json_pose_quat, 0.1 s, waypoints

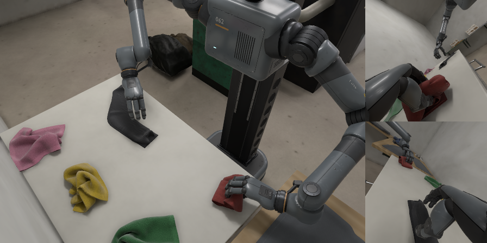R 439 -182 202, 12 21 -97, 52 82 25, 57, tips 17 10 124, 27 83 125, 6 84 125, -16 84 121. L 430 289 162, 23 -59 -77, -28 72 -63, 20, tips 17 -29 123, 25 -65 125, 6 -65 124, -14 -64 121. Base. Camera 840 459 953, -47 -48 -74, -71 71 0
{"right": {"position": [0.439, -0.182, 0.202], "rotation": [0.030, 0.279, 0.952, 0.121], "gripper": 0.057, "thumb": [0.017, 0.010, 0.124], "index": [0.027, 0.083, 0.125], "middle": [0.006, 0.084, 0.125], "ring": [-0.016, 0.084, 0.121]}, "left": {"position": [0.430, 0.289, 0.162], "rotation": [0.062, -0.171, 0.926, -0.330], "gripper": 0.020, "thumb": [0.017, -0.029, 0.123], "index": [0.025, -0.065, 0.125], "middle": [0.006, -0.065, 0.124], "ring": [-0.014, -0.064, 0.121]}, "base": [0.000, 0.000, 0.000]}

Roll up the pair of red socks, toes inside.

{"right": {"position": [0.439, -0.181, 0.202], "rotation": [0.031, 0.276, 0.953, 0.125], "gripper": 0.056, "index": [0.027, 0.084, 0.125], "ring": [-0.016, 0.085, 0.121]}, "left": {"position": [0.430, 0.289, 0.164], "rotation": [0.061, -0.172, 0.931, -0.318], "gripper": 0.029, "thumb": [0.017, -0.025, 0.123], "index": [0.026, -0.069, 0.124], "middle": [0.006, -0.069, 0.124], "ring": [-0.014, -0.068, 0.121]}}
